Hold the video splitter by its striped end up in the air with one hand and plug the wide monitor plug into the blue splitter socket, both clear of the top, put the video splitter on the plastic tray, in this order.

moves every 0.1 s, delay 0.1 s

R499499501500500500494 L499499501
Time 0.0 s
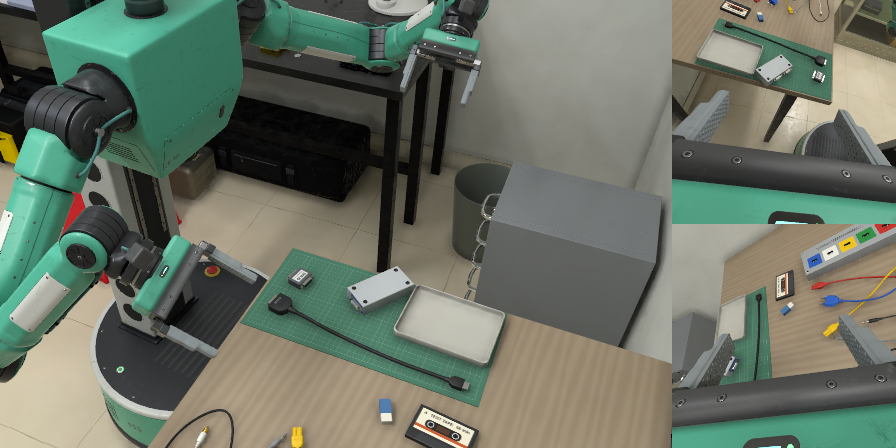C541 R464675402584550481461532414110e356717420 L546663530467556424406491534110e527688636

R501500503500499500500
R503502506499497501495
R508506512498494502500
R513510519497491504494
R518513525496488505500
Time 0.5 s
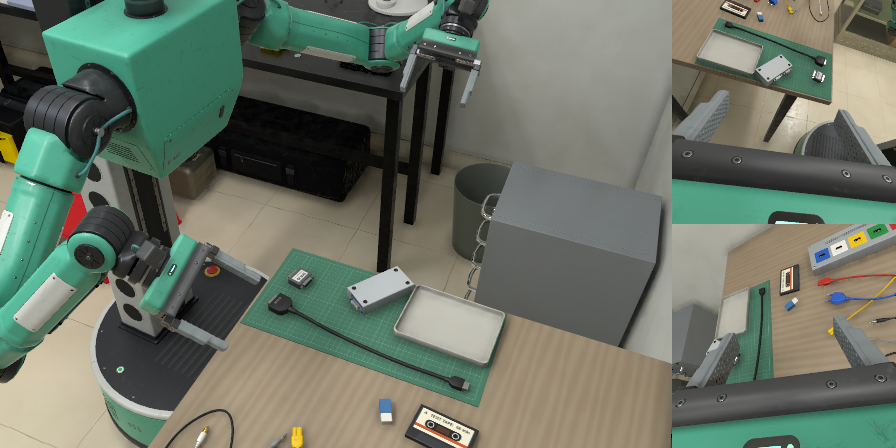C541 R468678407584553487468529410093e356716418 L546663531467556424406491534110e527688636

R520515529495486505495
R521517532494484506500
R522516532494484506500
R522516532495484506500
R521517532495484506500
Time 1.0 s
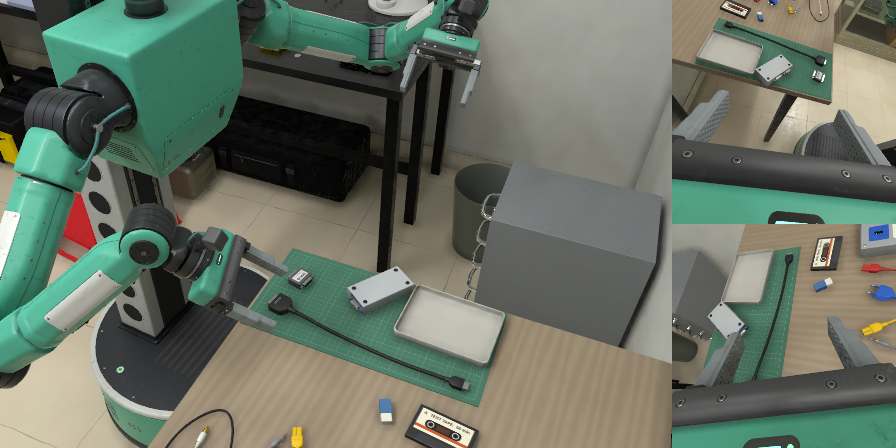C541 R480688423579561504492516402088e364711411 L546663531467556424406491534110e527688636

R521517532495484506500
R521516531495484506497
R522516531495484506497
R522517531495484506500
R521517531494484506500
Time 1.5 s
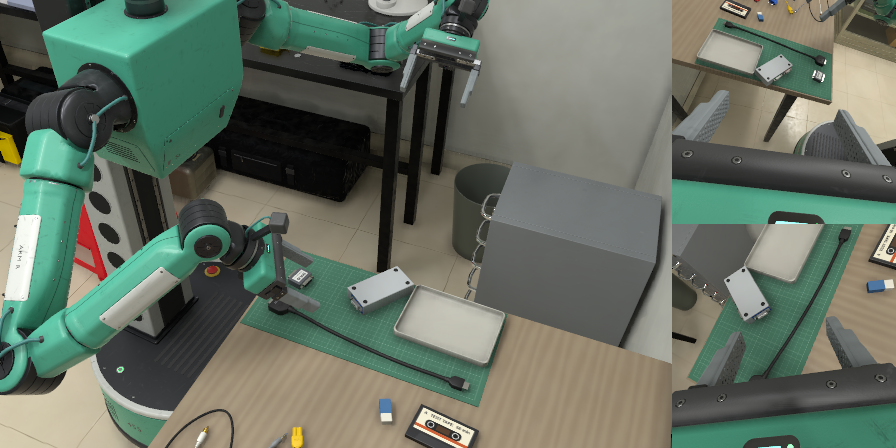C541 R493697440567571519520507402085e381710408 L546663531467556424406491534110e527688636

R520516531494484506500
R520516530495485506500e540507507
R520517529495486505500 L499499500
R518520526496487505500
R516523521497490504500
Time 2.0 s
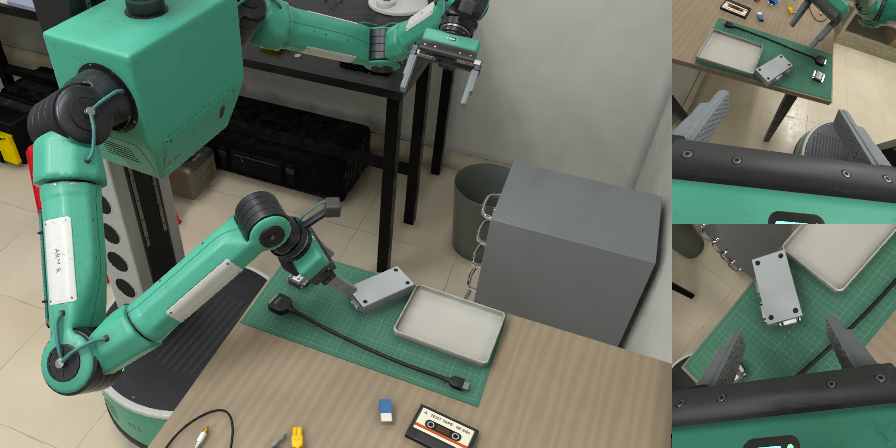C541 R504708456552580528546501411085e402713412 L546663531467556424406491534110e528688636

R513525515498494502500
R509524510499497501500
R505520506
R503513503
R501507502
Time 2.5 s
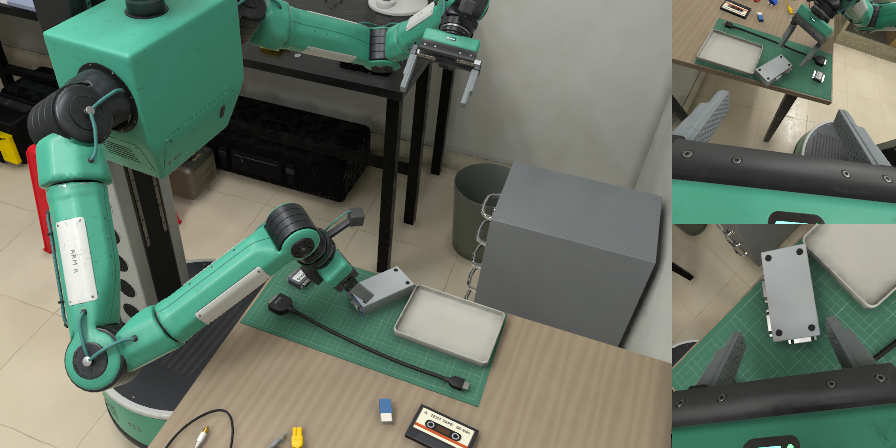C541 R509719461548582530551501414085e405716415 L546663531467556424406491534110e528688636

hold
hold
R499499499
hold
hold
hold
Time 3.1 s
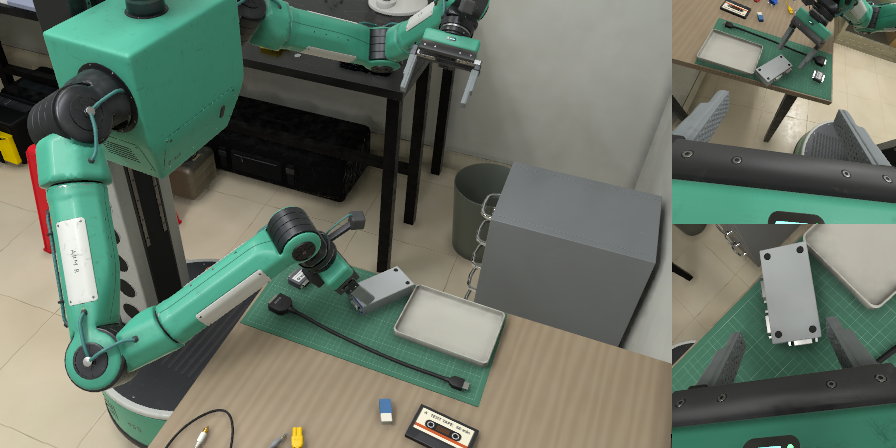C541 R510720461549582530551501414085e405717416 L546663531467556424406491534110e528688636

R498498499
hold
R499499500
hold
R500500501
R503501500500500499500
R507504500
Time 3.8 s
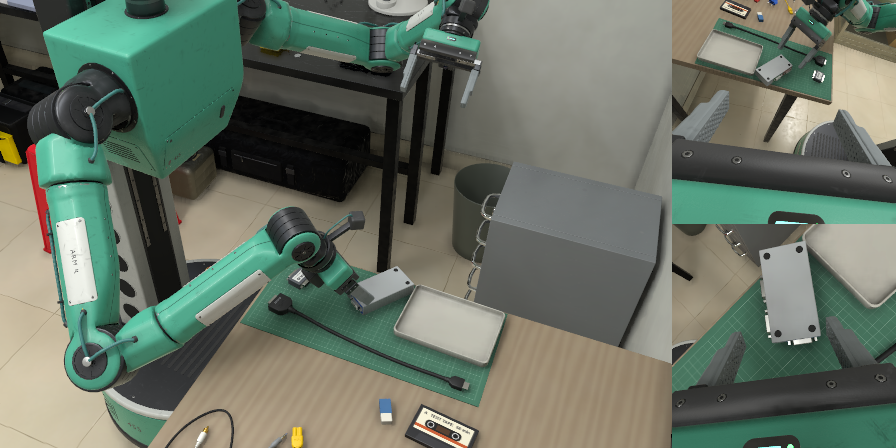C541 R510720461549582530551501414085e405717416 L546663531467556424406491534110e528688636

R508509500500500499500
R508513501
R506515503500500499500
R504514503
R502511502
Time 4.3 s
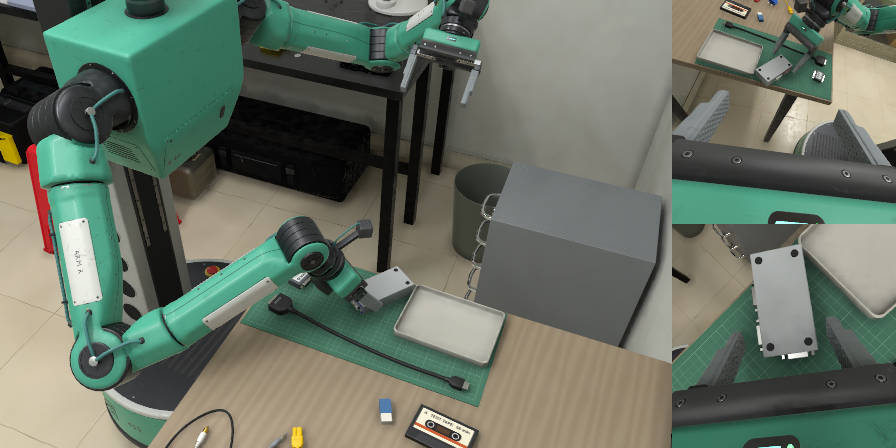C541 R514727461550581530551500414085e405719418 L546663531467556424406491534110e528688636

R501506501
R500503501
hold
R499499500
R499499500500500500460
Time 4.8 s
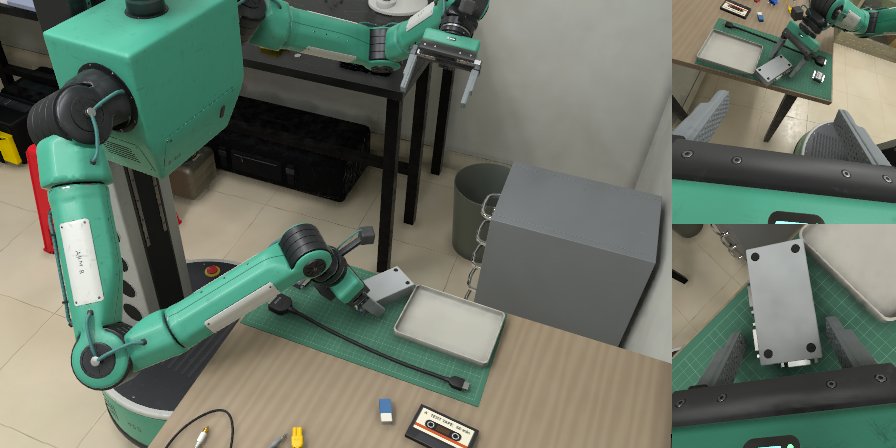C541 R515729462550581530551500414085e405720419 L546663531467556424406491534110e528688636

R499499500500500500460
R499499500500500500460
R499499500500500500490
R499499500500500500490
R499499500500500500490
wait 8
R499494501
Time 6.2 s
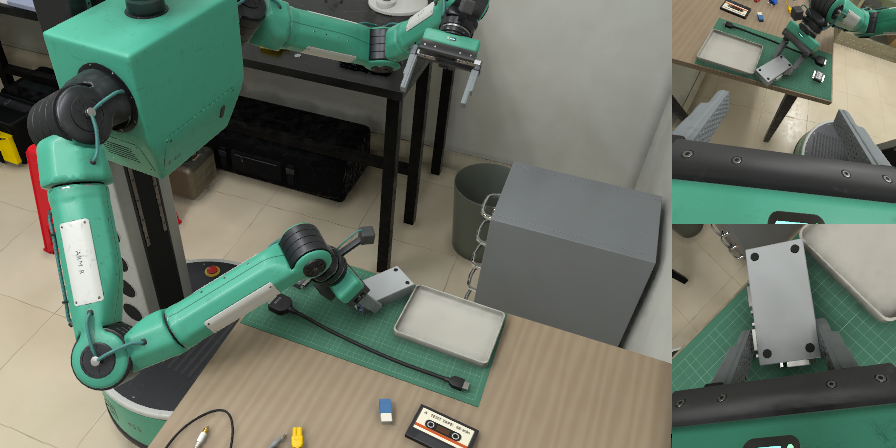C541 R515729462550581530551500414064e405720419 L546663531467556424406491534110e528688636

R499488501 L498500500500500500497
R499480500e508497499 L496501497501500502500
R499474499499499498500e508495498 L494503494502500505496
R497472498498498496500 L490506489504499509500
R495474496497497493500 L486510485505499512500
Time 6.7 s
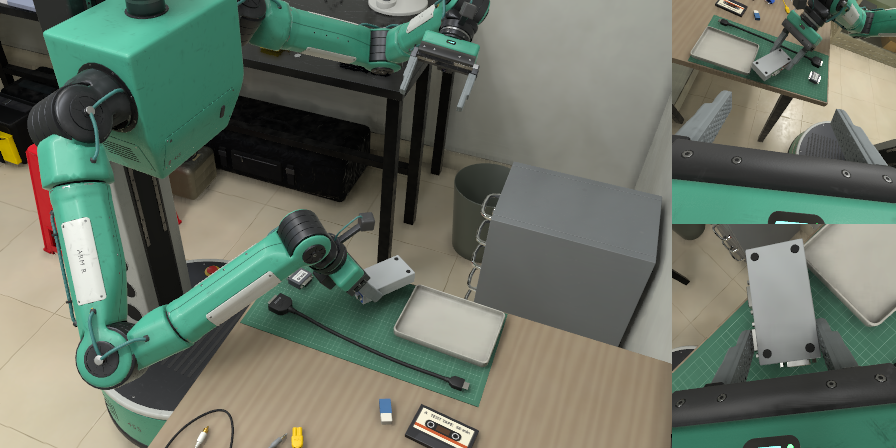C541 R514719462551581529552497415064e408717417 L544665528463556426407482533105e528689633

R493480494495495490500 L484511481506499514500
R491486493494493487500 L482512479507499516496
R490490492493492486500 L482512478507499517500
R489491492493492485500 L482513478507499517500
R489491493493492485500 L482513479507499517500
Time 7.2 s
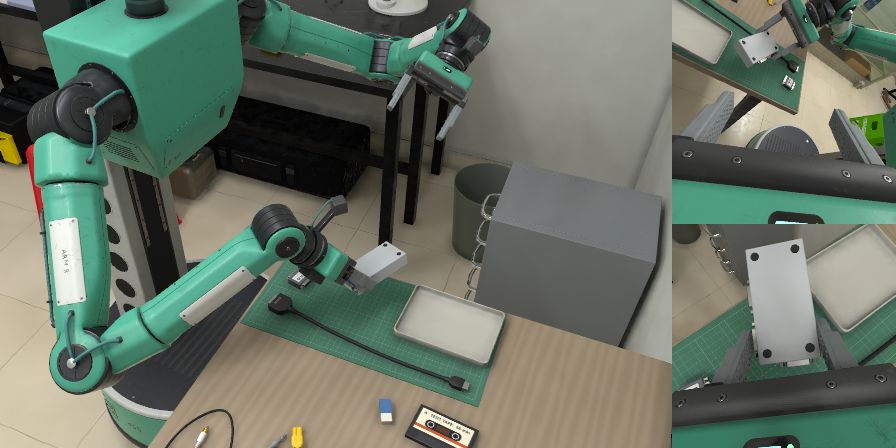C541 R510712458566570527559475424064e396715413 L535672516448551432417452527101e529693624

R489491493493492485500 L482512479507499517495
R489491492493492485500 L483512479507499516500
R489491492493492485500 L483512479507499516500
R489491493493492485500 L483512479507498517500
R489491493493493485500 L483512479507498517495
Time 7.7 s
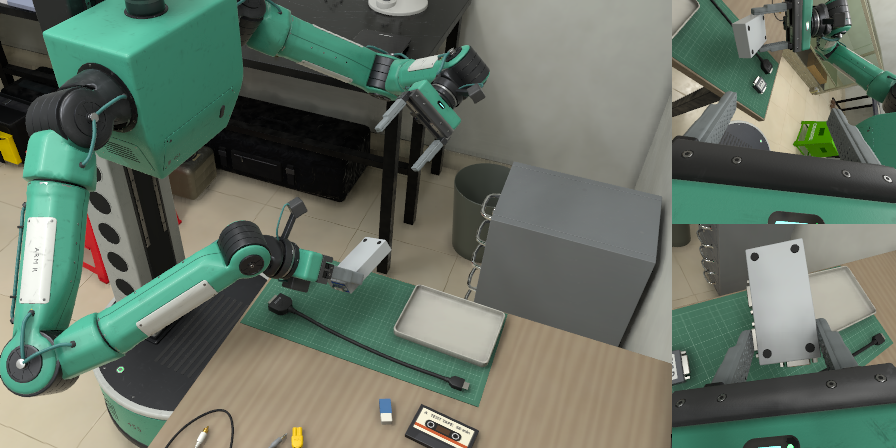C541 R505708453579554530559448438064e379712409 L526679504434541436437425517096e529699615

R489491493493493485500 L483511479507499517500
R488491494493492485500 L483511479506499517500
R488491493493492485500 L483512479506499516500
R488491494493492485500e475483495 L484512479507499516496
R488491494492492485500 L484511479507499517500
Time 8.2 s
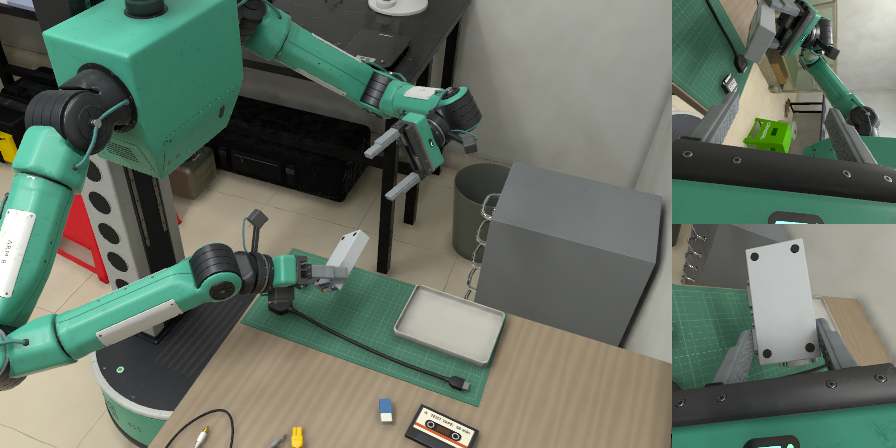C541 R499704450586537535550427453064e366705407 L518685493426528439461408507087e526704607

R488491494492492485500 L484511479507499517500
R488491494493492485500 L484511478507498517500
R488491493493493485500 L484511478507498516495
R488491493492493485500 L485510478507499516500
R488491495492493486500 L484509478506499516500
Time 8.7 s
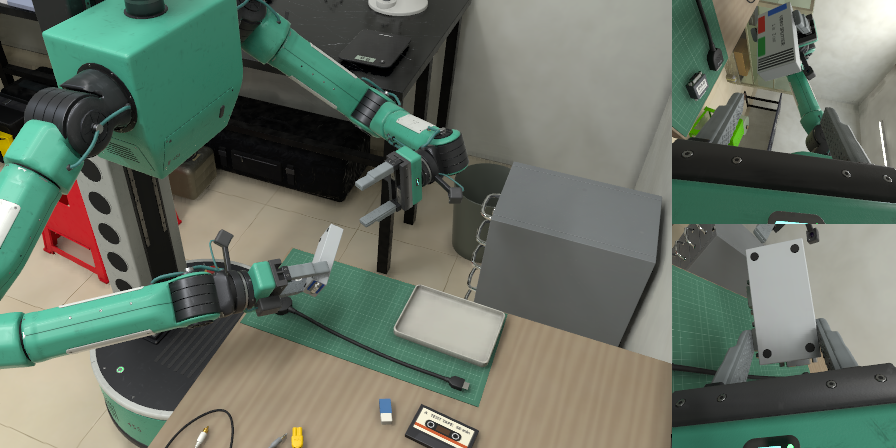C541 R492699445588517545531409473064e352696406 L509692480421509440495400492082e521712595

R489491496493493487500 L482508479506499515500
R491492497495494488500 L480506481505499512500
R493494498496495491500 L480504484503499508500e488511487
R496496500497497494500 L480501487502499504500e490509489
R498497501 L484499492501499502500e494505493
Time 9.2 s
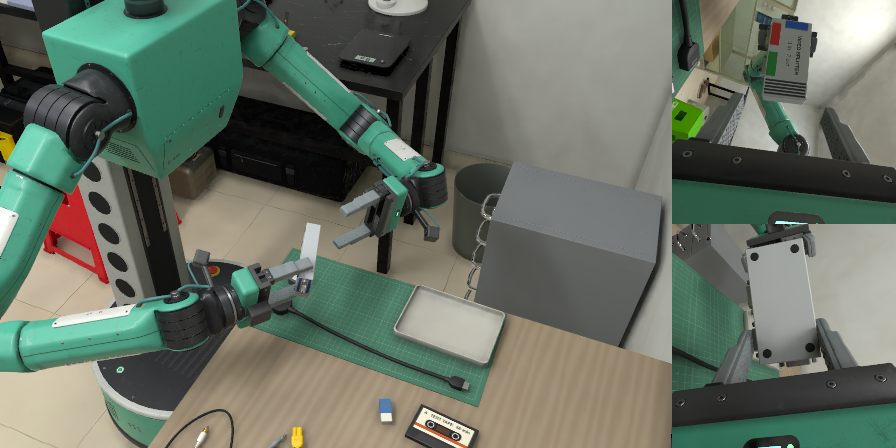C541 R488696443585505553516403484064e349709416 L500695470421498439514402484082e515718589

L489498496
hold
L498499501
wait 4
R500498502 L500498502
hold
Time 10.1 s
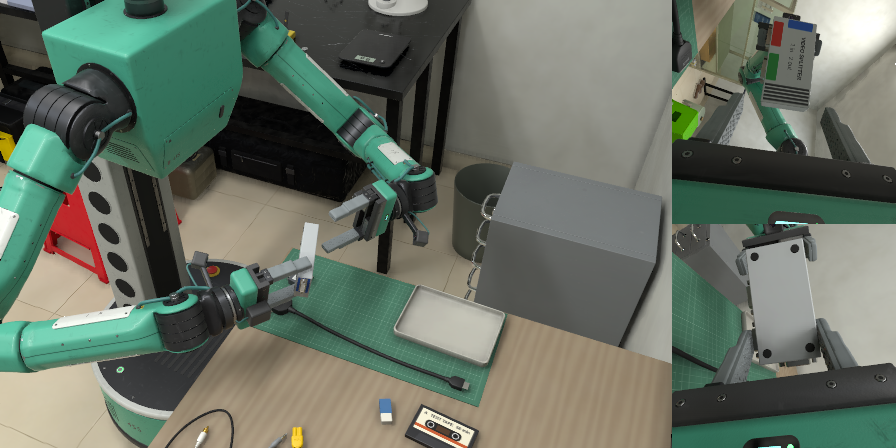C541 R487696443585505553515402484064e349711417 L496695468421498439515403484082e514719587

R500499502
R500499502 L499499502
hold
hold
L496498499
L492498497
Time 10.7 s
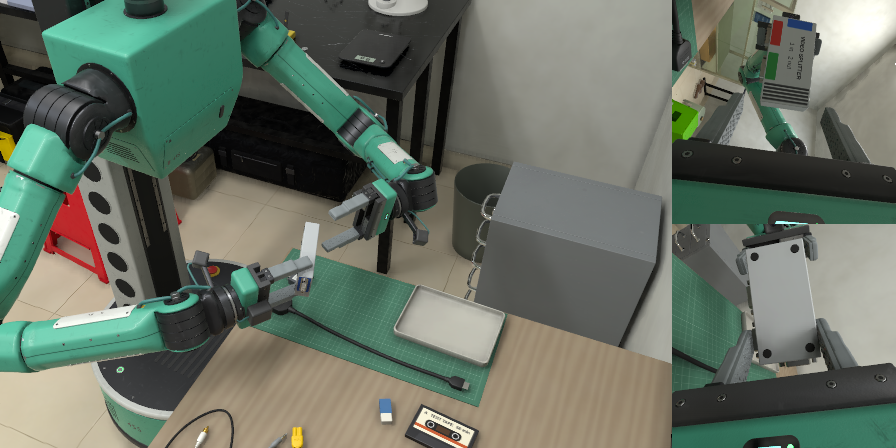C541 R488696443585505553515402484064e349711417 L496695468421498438515403484082e514719587

L488498495
L485498494501500500500
L485497494
L487497495
L490498496
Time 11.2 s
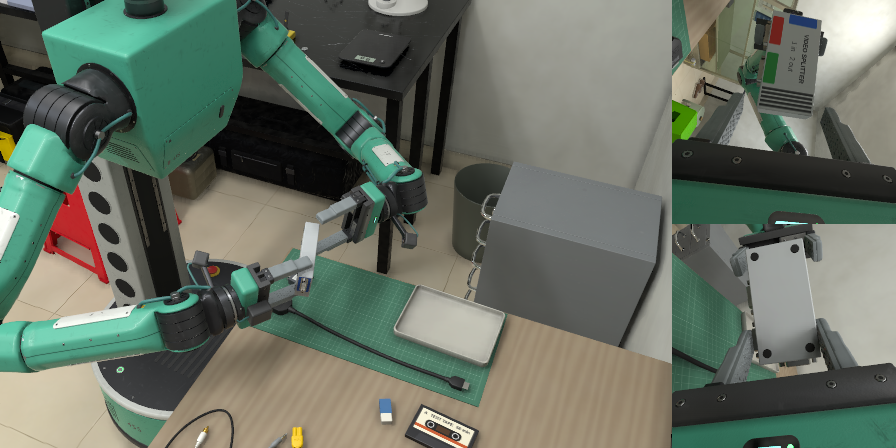C541 R488696443585505553515402484064e349711417 L490694465421498439515403483082e513720585

L493499498
hold
L499499501
L500499501500500500460
L500499501500500500460
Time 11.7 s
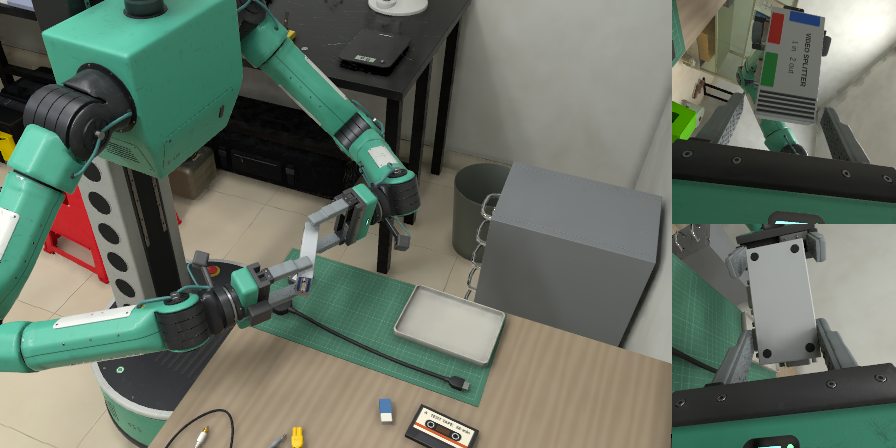C541 R488696443585505553515402484064e349711417 L487694463421498439515403483078e512720584

L499499501499500500460
L499499501499500500490
R499498502501500500500 L499499501500500500490
L499499501500500500490
hold
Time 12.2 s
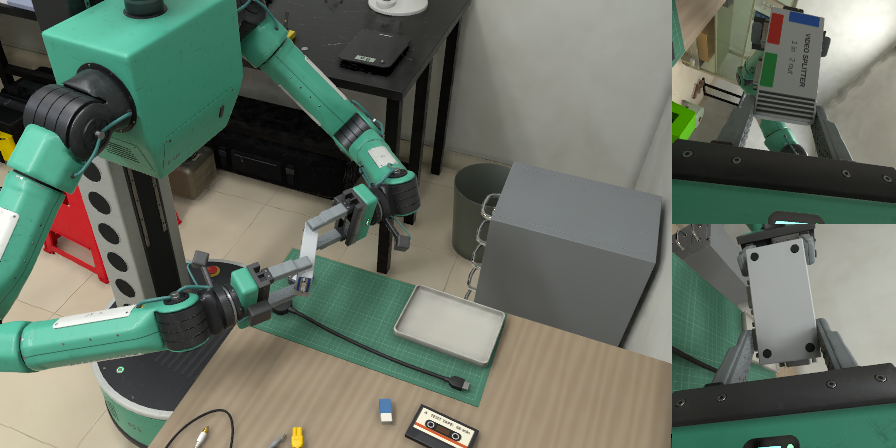C541 R488696443585505553515402485064e349711417 L487694463421498439515403483057e512720584

L500499501
hold
R500498501
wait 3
R500499502500500500522
hold
hold
